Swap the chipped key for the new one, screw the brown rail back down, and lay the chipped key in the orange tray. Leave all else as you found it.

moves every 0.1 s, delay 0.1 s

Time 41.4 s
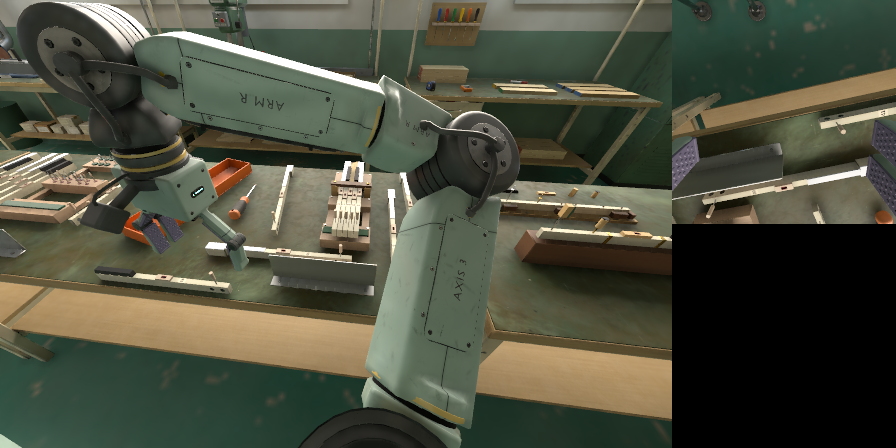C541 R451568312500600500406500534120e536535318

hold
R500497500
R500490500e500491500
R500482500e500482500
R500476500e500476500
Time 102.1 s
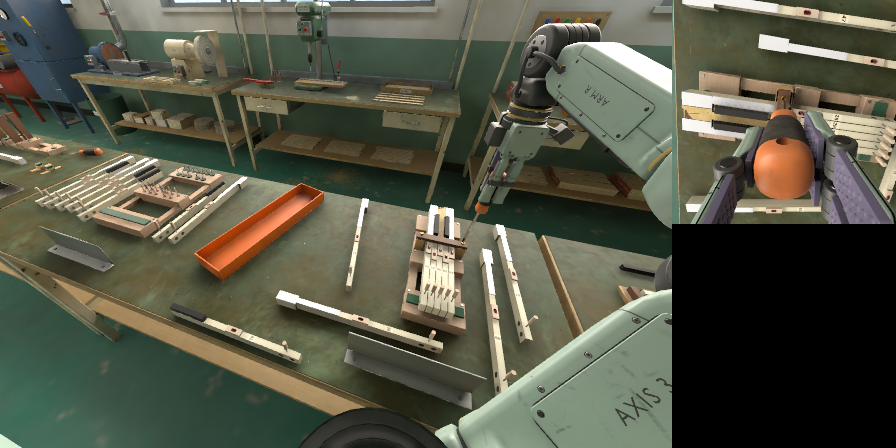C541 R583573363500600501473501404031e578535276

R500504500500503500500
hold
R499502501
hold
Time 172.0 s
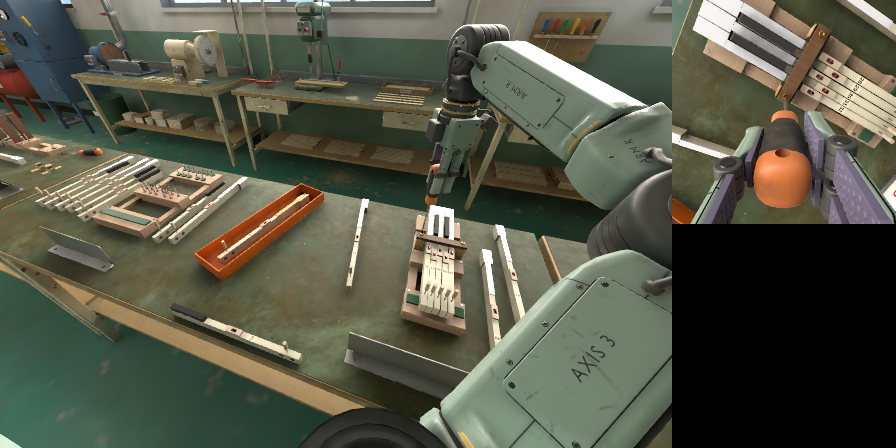C541 R558573373501600500507500400031e573536287

R503502501500558501500e502503498
R502502500500560500500
R502502500500555500500
R501499500500536500500
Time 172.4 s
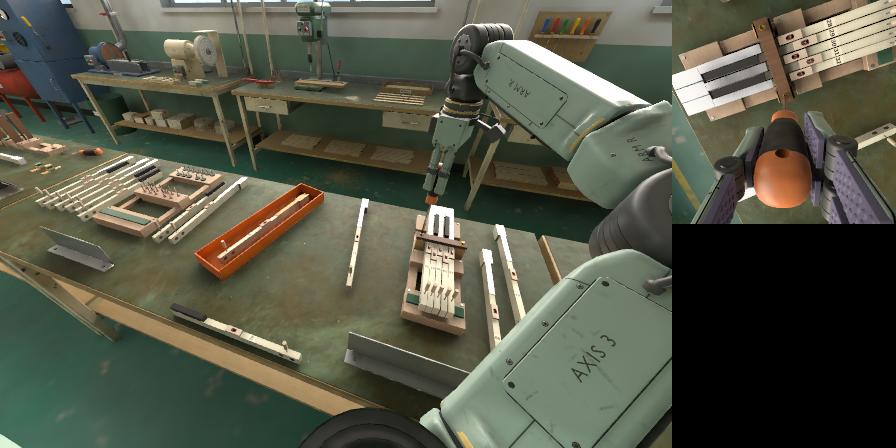C541 R559573373500600500430500428031e573535287

R501496500500511500500
R500495501500478500500
R499497500501453500500
R499500499501441500500
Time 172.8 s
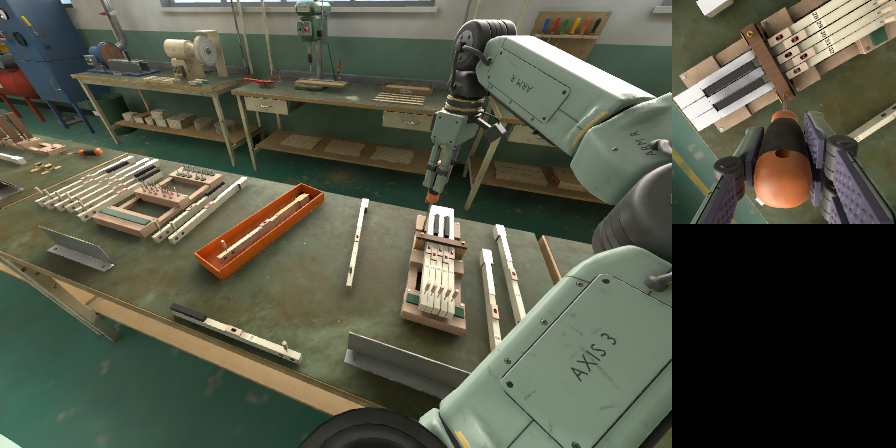C541 R559572373499600500431499428031e572533287

R499500500500439500500
R497500500500440499500
R498500500500439500500
R499500499500440500500
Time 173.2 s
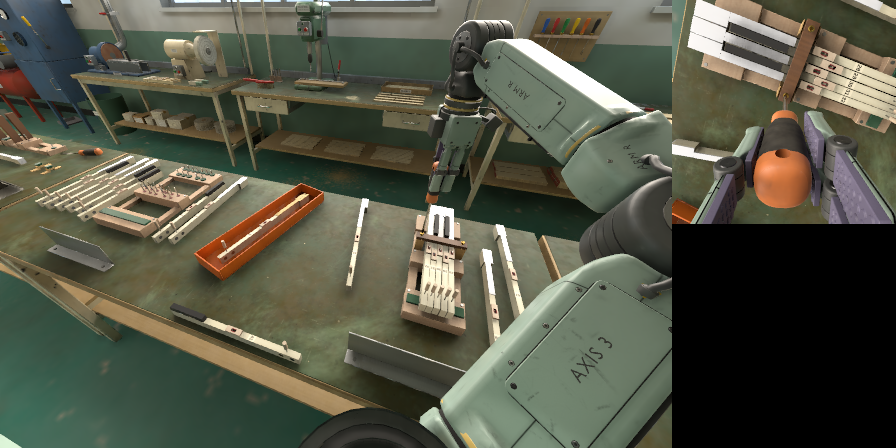C541 R558572373500600500511500401031e574538288

R499500499500439500500
R498500499500439500500
R499499499500438500500
R500500499500439500500
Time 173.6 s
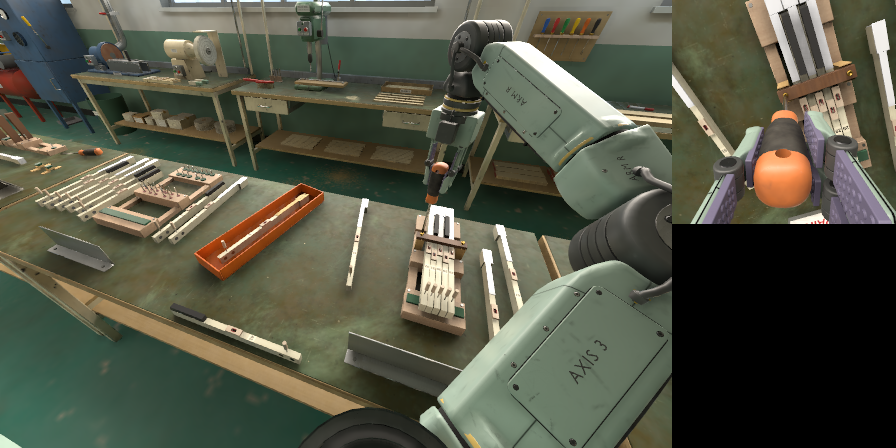C541 R558572373500600500584500445031e575542290

R500500498500440500500
R500500498500440500500e501500498
R500499498500440500500e500497497
R501499499500439500500
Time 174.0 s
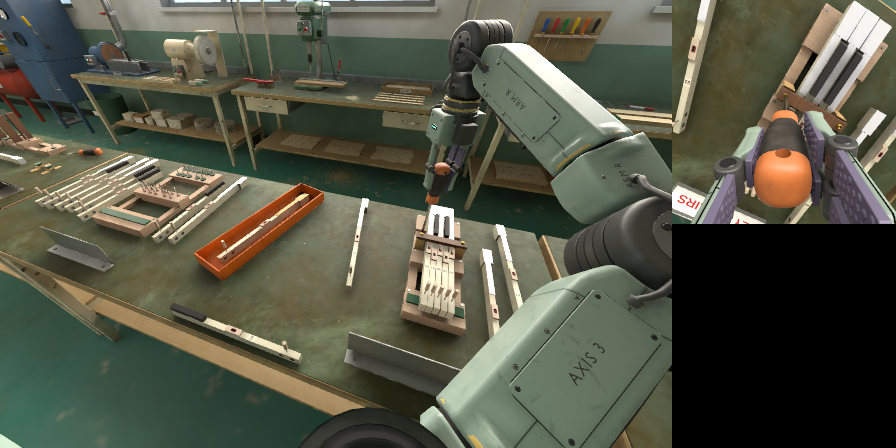C541 R558572372500600500596500529031e576545291

R502500500500439501500e501500499
R501501499500439500500e501498498
R502500500500439500500
R501499501500438500500e499501502
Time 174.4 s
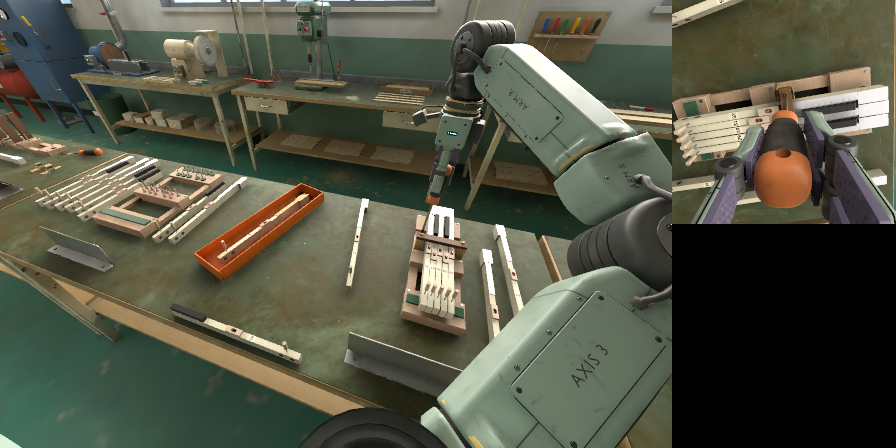C541 R558572371500600500538500592031e576545290

R501500500500440500500e499496498
R501500500500439500500
R501500501500443500500
R501503501500464500500e501503501
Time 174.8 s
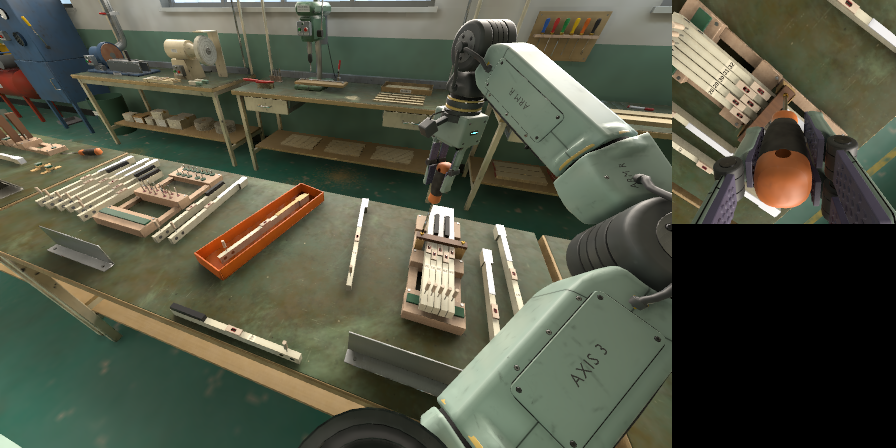C541 R559571372500600500454500589031e576545290

R501506500500485500500
Re501497496
R500502500
hold
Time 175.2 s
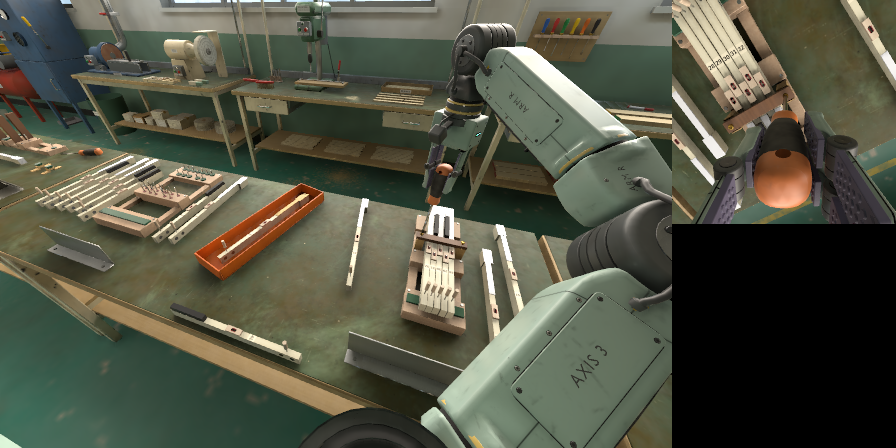C541 R559573372500600500435500576031e576546290

hold
R500502499500525500500
R499502499500549500500
R499502499500560500500
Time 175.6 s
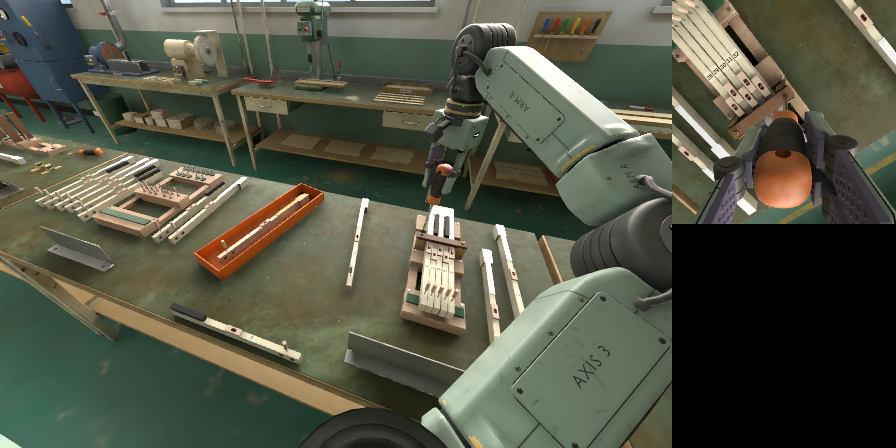C541 R559573372500600500454500589031e576544289

R499502501499563500500
R499502501499563500500
R499502500500561500500
R499502500500562500500
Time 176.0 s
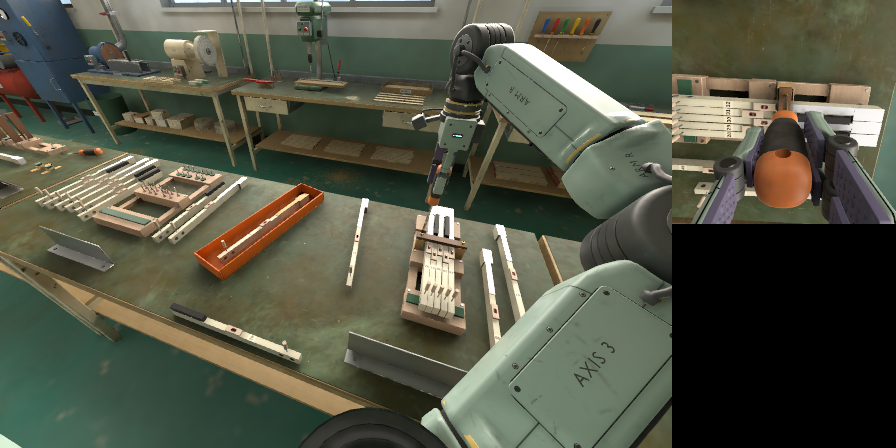C541 R558573372500600500539500592031e575540288

R499502501500562500500
R497502501500562499500e497493498
R498502501500562499500
R499502501500561500500e500499500
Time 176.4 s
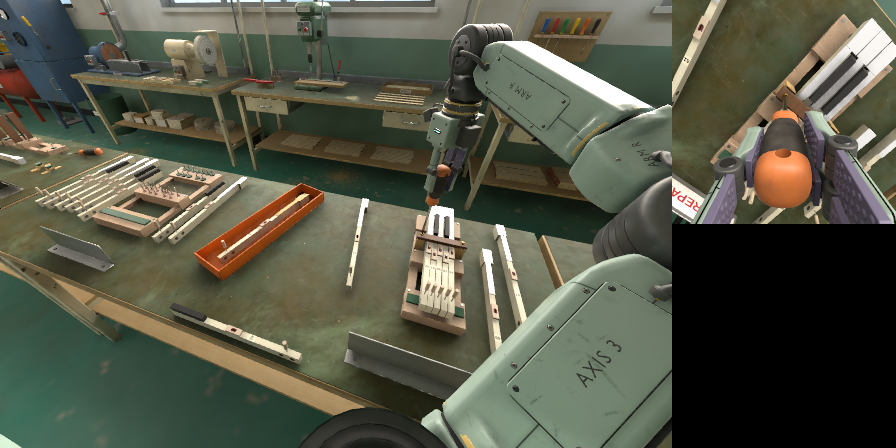C541 R558573372501600500596499529031e574536286

R501502502500562501500e501503502
R499502502500562500500
R500502502500561500500e500502502
R500502502500560500500
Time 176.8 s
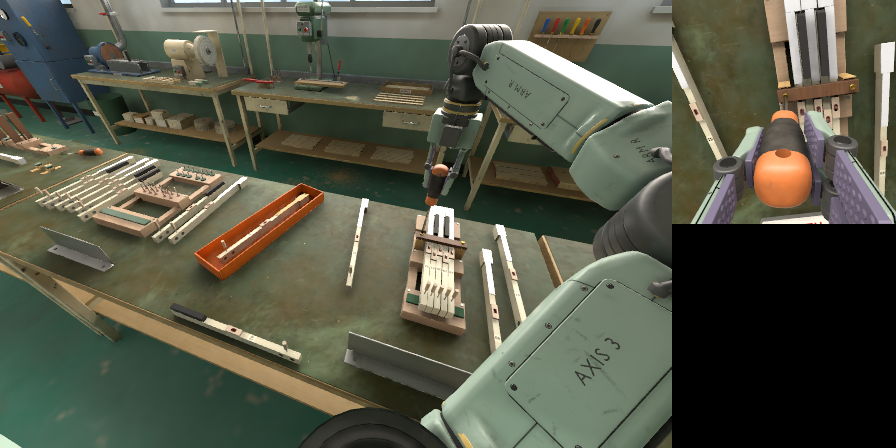C541 R558573372500600500583500444031e573535286

R500502502500561500500e501505503
R501502502500562500500
R501502502500562500500e501503502
R502502502500561500500e502503500
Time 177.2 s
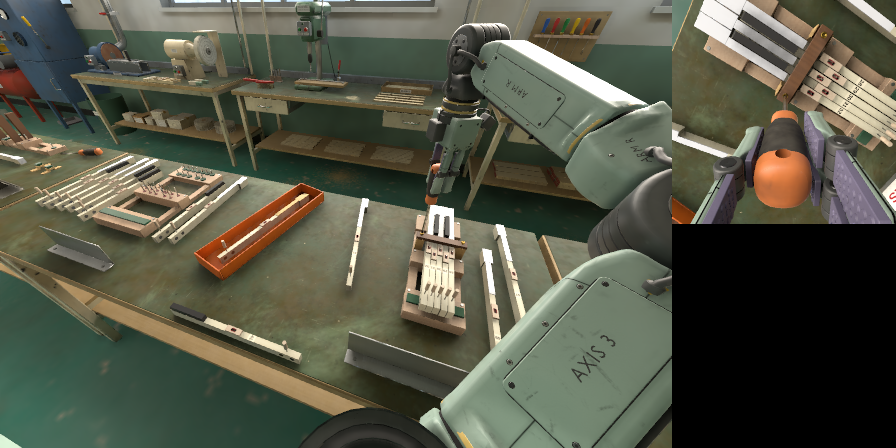C541 R558573373500600500510500401031e573535287

R502502501500561500500
R502502499501562500500
R502502499501557500500
R502499500500538500500
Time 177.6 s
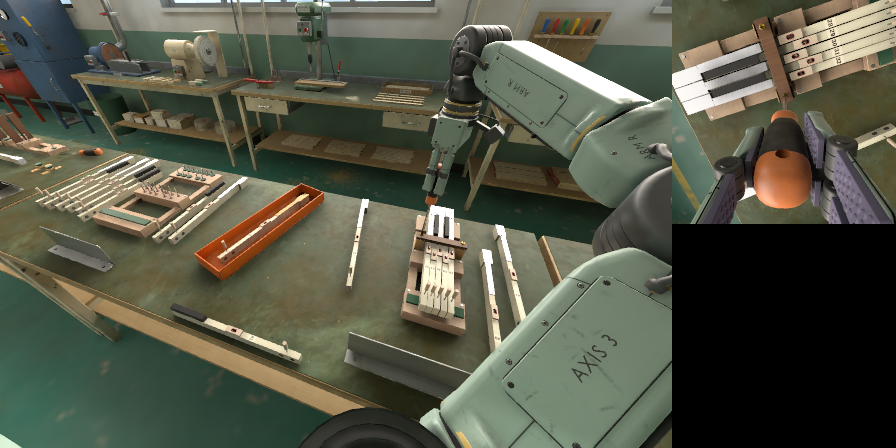C541 R558573373500600500430500428031e572534287

R501496501499511500500
R499495500500479499500
R498496499501453499500
R499499501500441500500
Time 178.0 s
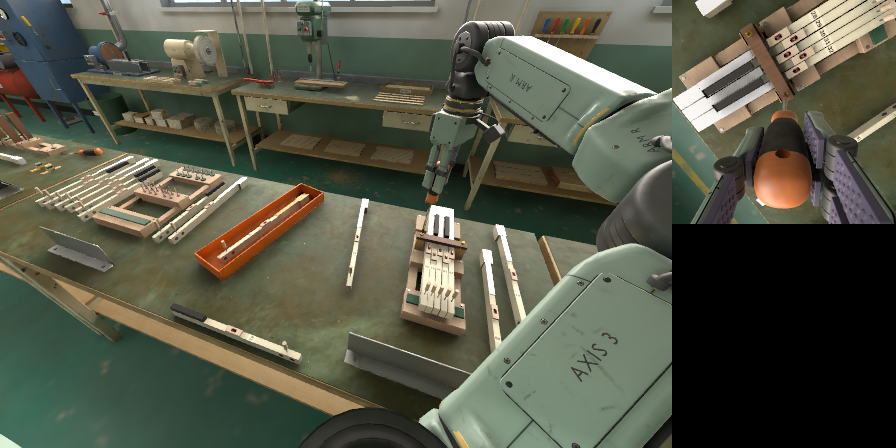C541 R558572373500600500430500428031e571532286

R499501500500440500500
R498500500500439500500
R499499499500438500500
R499500499500438500500
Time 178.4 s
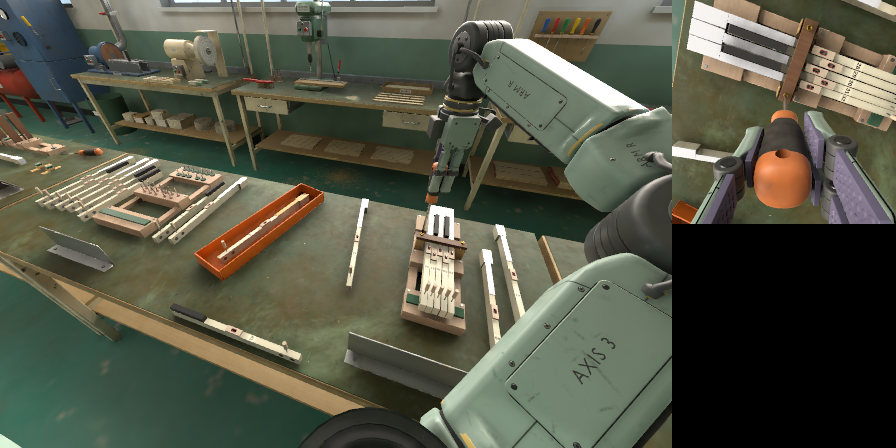C541 R558572373500600500510500401031e573537288

R499501499500439500500
R499500499500439500500
R499499499500440500500
R499500498500438500500
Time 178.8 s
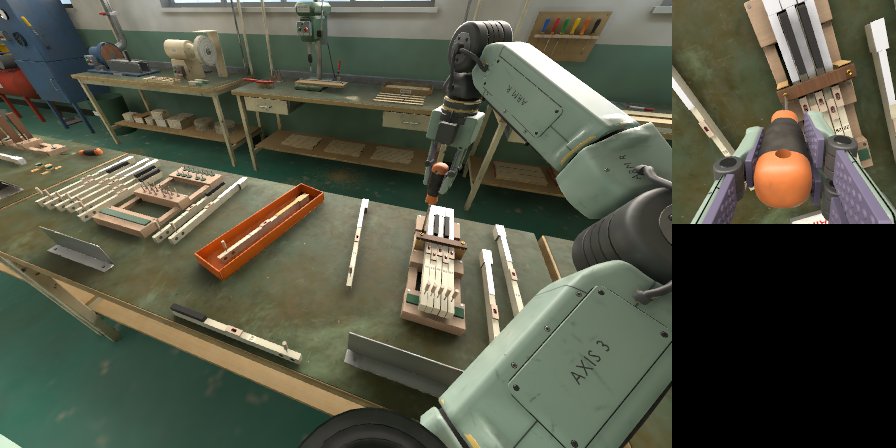C541 R558572372500600500582500443031e575542289

R500500498500438500500
R501500498500438500500
R501500499500439500500e500499499
R501500499500440500500
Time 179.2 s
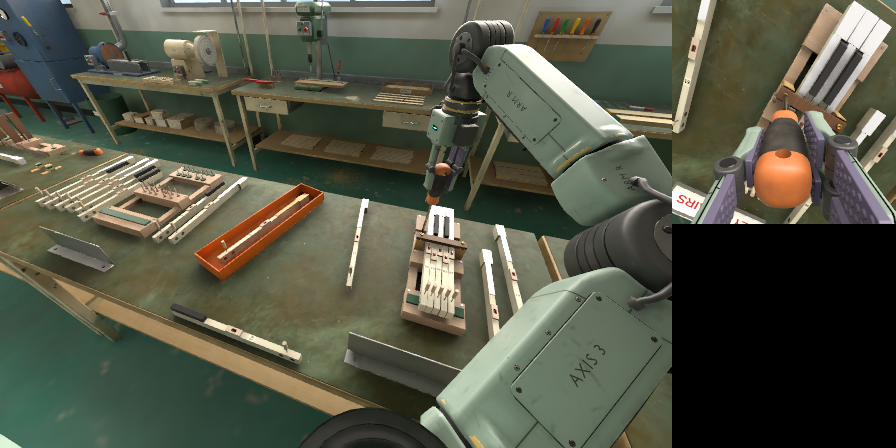C541 R558572372500600500596500528031e576546290

R501499499500439500500
R501500500500439500500e500498499
R502501500500439500500e499495498
R502499500500439500500
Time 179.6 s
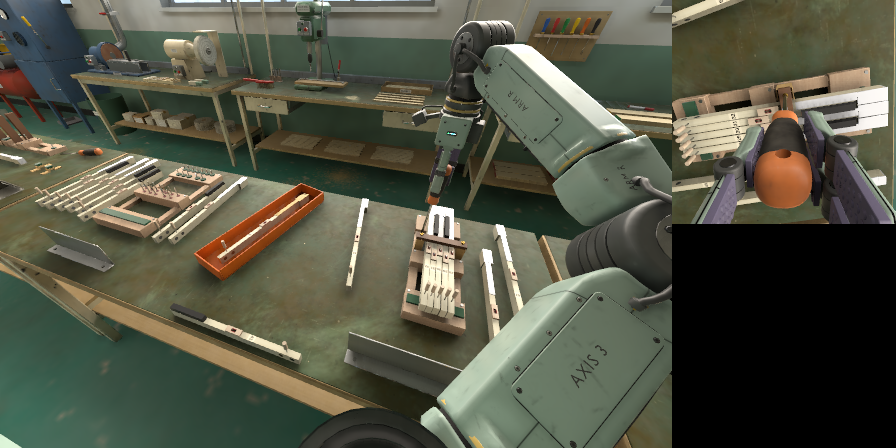C541 R558572371500600500540500592031e576545290

R501499501500438500500e499500501
R501500501500440500500e499496500
R501500501500443500500
R501503501500463500500
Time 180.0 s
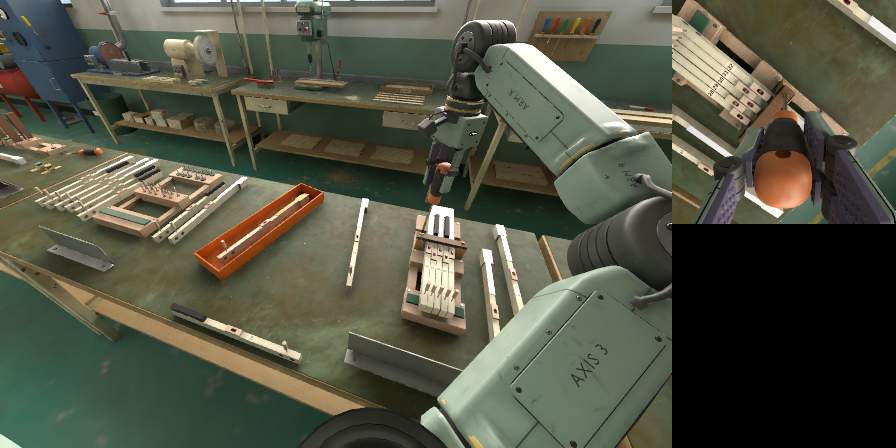C541 R559572372500600500455500589031e576545290

R500506501500485500500
R500505500
hold
hold
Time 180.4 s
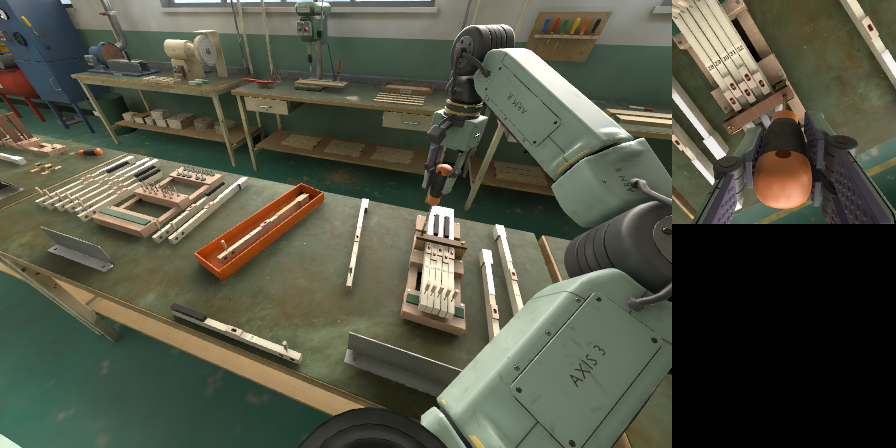C541 R559573372500600500436500577031e577546291

hold
R500502499500524500500
R500502499500549500500
R499502500499561500500
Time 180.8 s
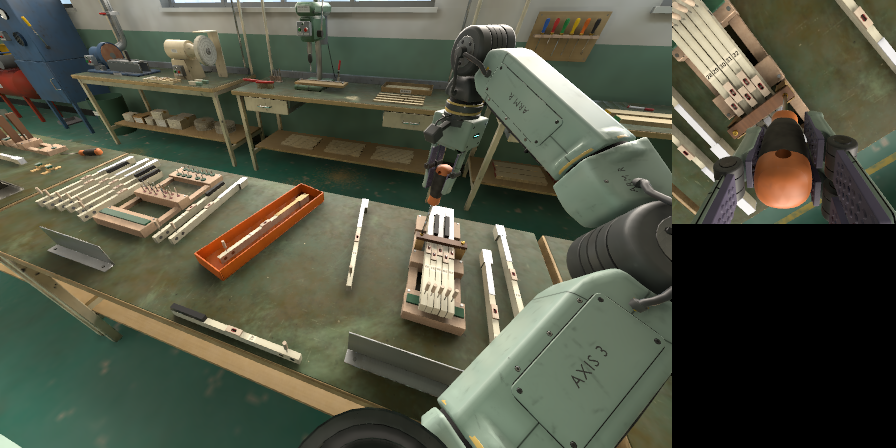C541 R559573372500600500454500589031e577546290

R499502500499562500500
R499502499500562500500
R499502499500562500500
R499502500500562500500
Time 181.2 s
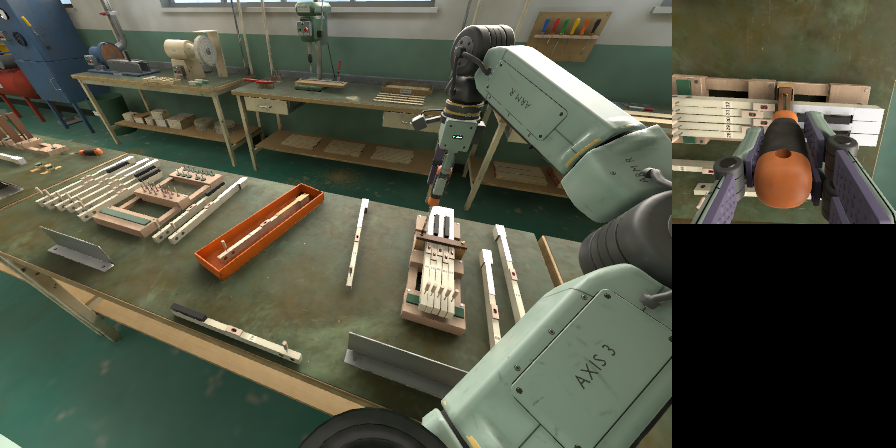C541 R558573372500600500539500592031e576542288

R499502501499561500500
R498502500500563500500
R499502500500562500500e498494498
R499502501500563500500
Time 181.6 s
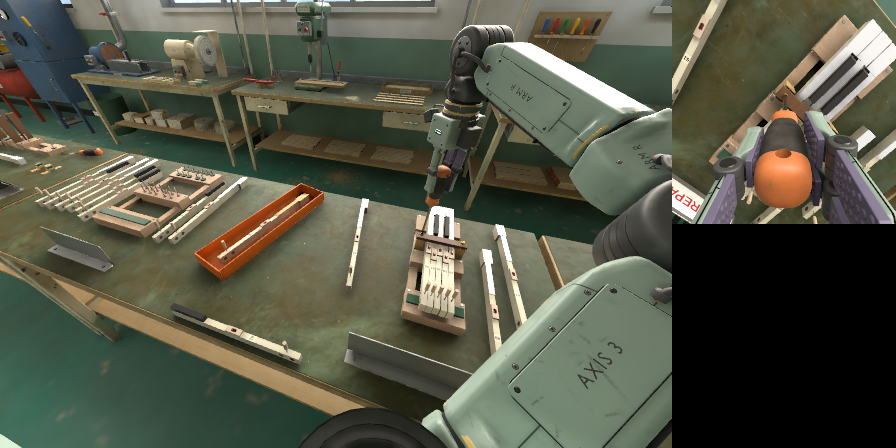C541 R558573372500600501596500528031e574537286

R499502503499561500500e498500503
R499502503499560500500e499502503
R499502502500561500500e499500502
R500502502500561500500e500502500
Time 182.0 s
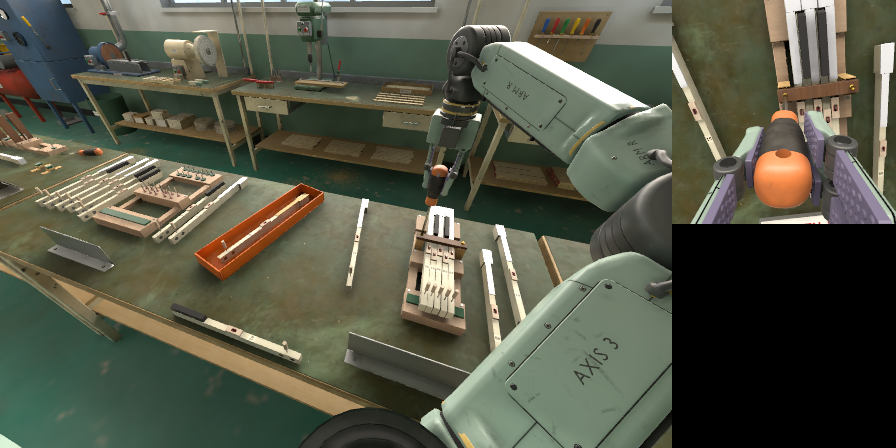C541 R558573372500600500583500444031e573536287

R500502502500561500500
R501502502500561500500e501503501
R501502501501562500500
R501502501501561500500e503504500
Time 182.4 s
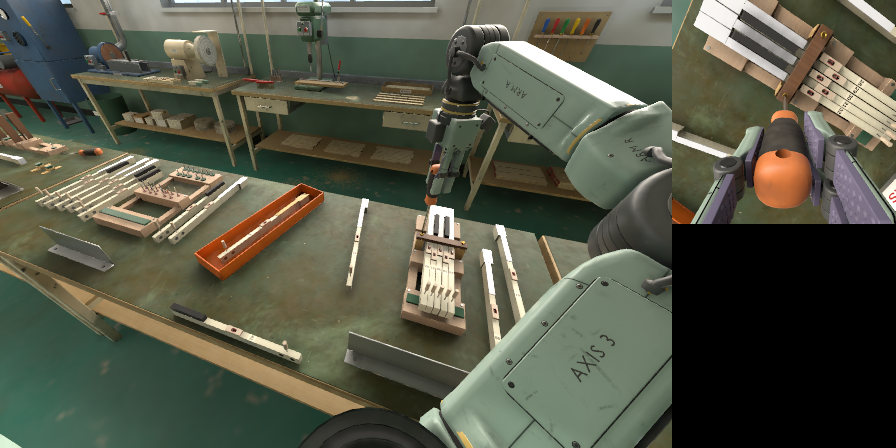C541 R558573373501600500510500400031e573535287

R503502501500561501500
R503502501500561501500e499498498
R502502501500557500500
R500499500500537499500
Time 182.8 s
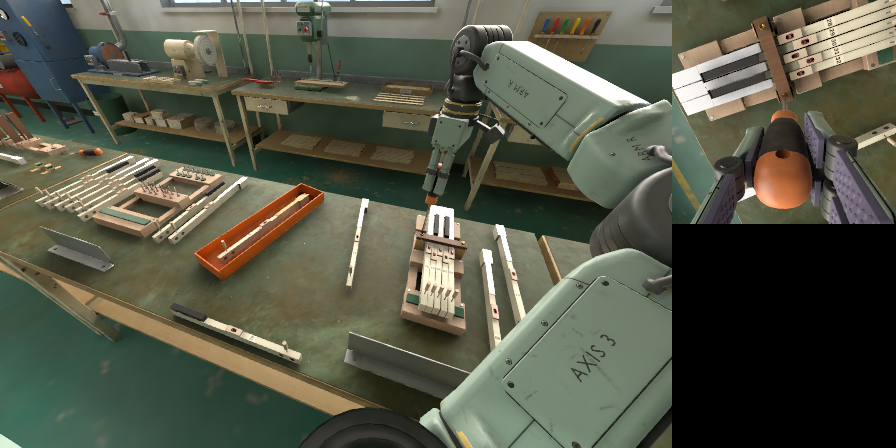C541 R558573373500600500430500428031e572535287

R501496500500511500500
R500495501500478500500
R499497500500453500500
R498500500500441500500
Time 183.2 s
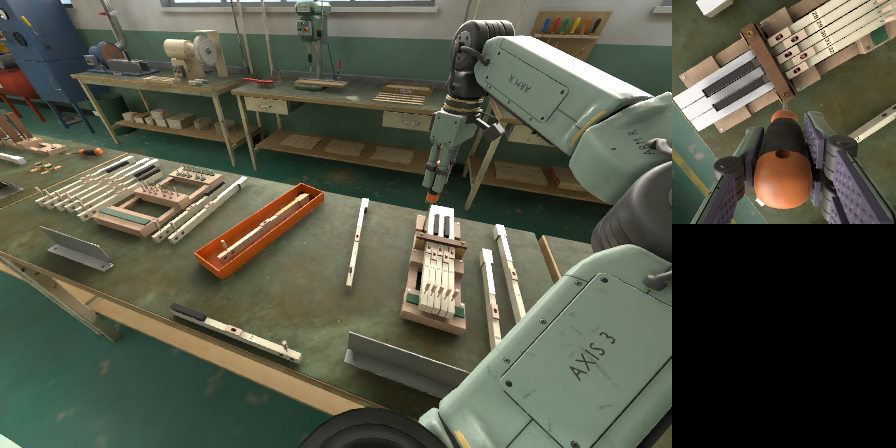C541 R558572373500600500431500427031e571533287

R498500500500440500500
R498500499500440500500
R498500499500440500500
R500500499500439501500
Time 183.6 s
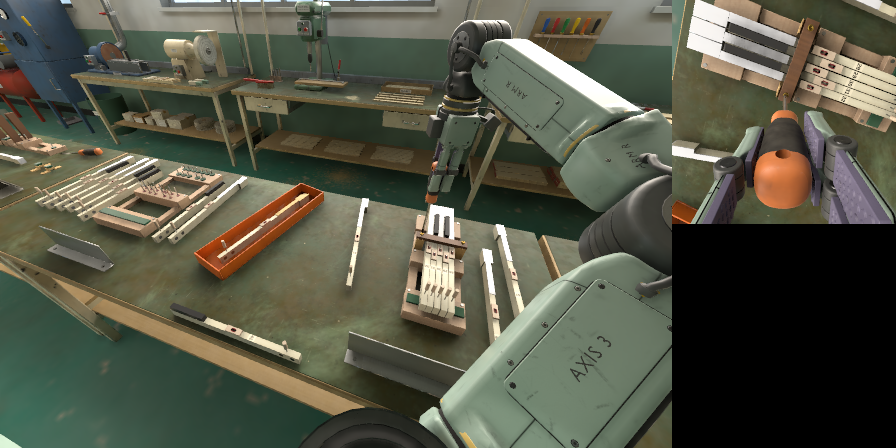C541 R558572373500600500511500401031e573538289

R501500499500440501500
R499500498500439500500
R499499497501438500500
R500499499500439500500
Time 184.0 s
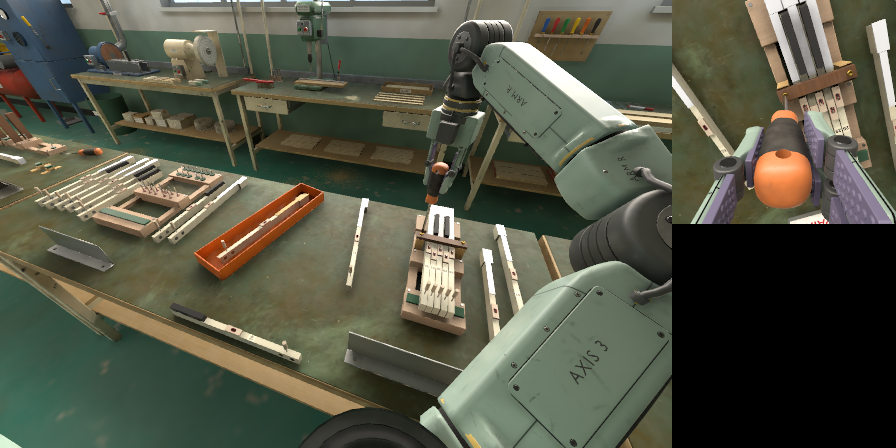C541 R557572372500600500583500444031e575542290

R501500498500439500500
R500501499500439500500e501499499
R502500499500439500500
R502499499500439500500
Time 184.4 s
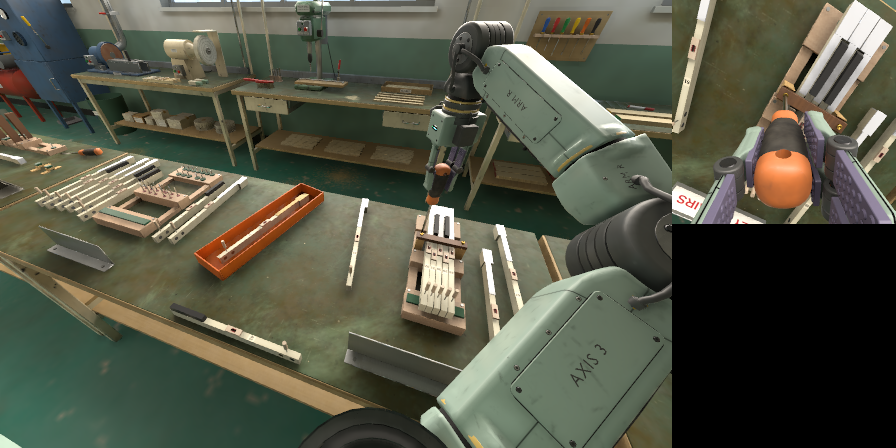C541 R558572372500600500596500529031e576545290

R501500500500440500500e500499499
R501500500500439500500e499494497
R501499500500438500500
R501499501500439500500e500502499
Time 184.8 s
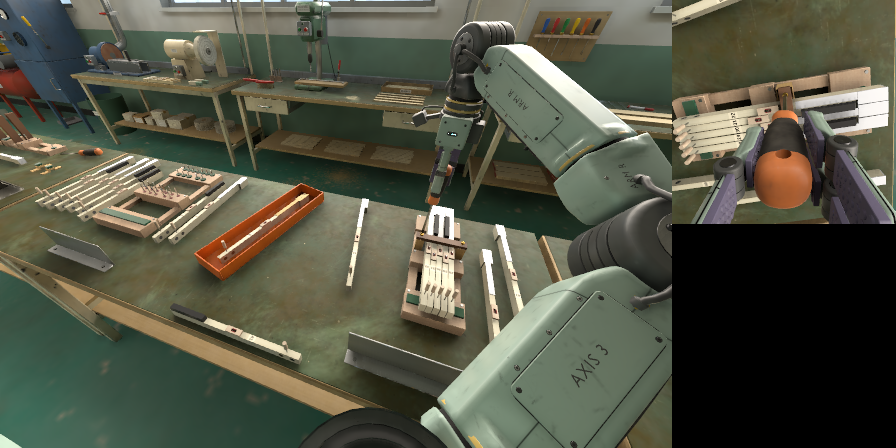C541 R558572372500600500539500592031e576545290

R501500501500439500500e499498499
R501500500500439500500
R501500501500442500500
R501503501500462500500
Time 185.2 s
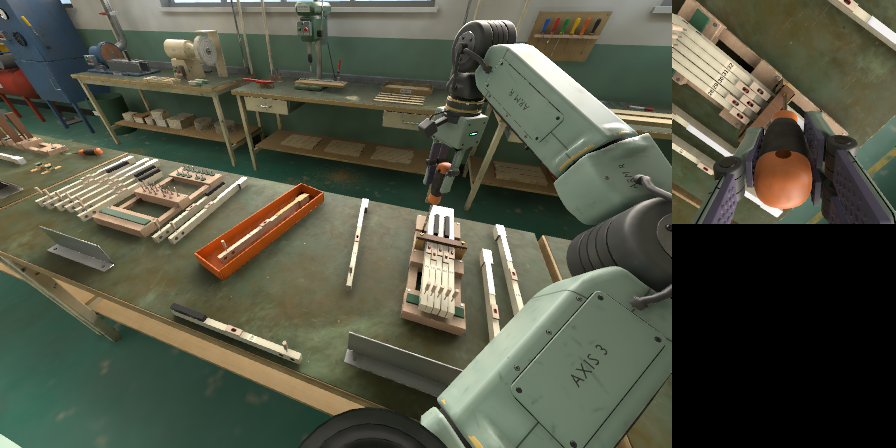C541 R559572372500600500455500589031e576545290

R500506501
R500505500
R500502500500500500500
hold
